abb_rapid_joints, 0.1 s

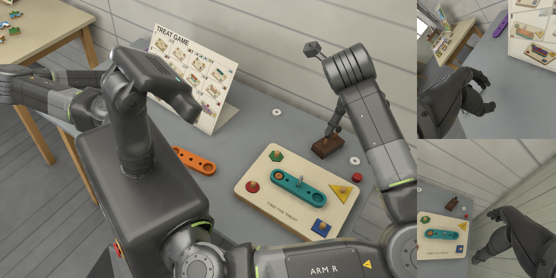R joints 115 34 -73 102 -99 101 -114, 453 -112 459, 0 0 -100, 100 0 0, 96, tips 15 -12 123, 21 106 124, 4 106 125, -13 107 122, -28 104 102. L joints 90 127 -116 125 35 -71 102, 130 613 85, 0 -1 -100, -6 -100 1, 39, tips 15 -20 125, 23 -74 125, 6 -74 126, -10 -40 66, -22 -39 60. Torso joints 326. Base. Camera -97 -394 1010, 35 55 -76, 85 -53 1
T_ROB_R: MoveAbsJ [114.9,34.3,-73.4,102.3,-98.8,100.9,-114.2], vmax, fine, tool0;
T_ROB_R: g_MoveTo 96.0;
T_ROB_R: Set_thumb [14.9,-12.0,123.1];
T_ROB_R: Set_index [21.1,105.6,124.2];
T_ROB_R: Set_middle [3.9,106.3,125.3];
T_ROB_R: Set_ring [-12.5,106.7,121.6];
T_ROB_R: Set_little [-28.1,104.4,102.2];
T_ROB_L: MoveAbsJ [90.3,127.5,-116.4,125.3,34.8,-70.8,101.7], vmax, fine, tool0;
T_ROB_L: g_MoveTo 39.4;
T_ROB_L: Set_thumb [14.9,-19.5,124.7];
T_ROB_L: Set_index [23.4,-74.0,125.3];
T_ROB_L: Set_middle [6.5,-73.8,125.7];
T_ROB_L: Set_ring [-9.8,-40.0,65.7];
T_ROB_L: Set_little [-21.7,-39.0,59.5];
Set_torso [325.9];
Set_base [0.0,0.0,0.0];

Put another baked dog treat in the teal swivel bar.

T_ROB_R: MoveAbsJ [114.8,34.3,-73.4,102.5,-98.9,100.8,-114.1], vmax, fine, tool0;
T_ROB_L: MoveAbsJ [89.9,132.4,-115.5,119.2,36.8,-66.7,97.7], vmax, fine, tool0;
T_ROB_L: g_MoveTo 39.2;
T_ROB_L: Set_thumb [15.0,-19.4,123.9];
T_ROB_L: Set_index [23.4,-73.2,125.2];
T_ROB_L: Set_middle [6.5,-74.5,125.0];
T_ROB_L: Set_ring [-9.8,-40.1,65.7];
T_ROB_L: Set_little [-21.5,-39.1,58.8];
Set_torso [326.9];
Set_base [-0.2,0.1,0.0];
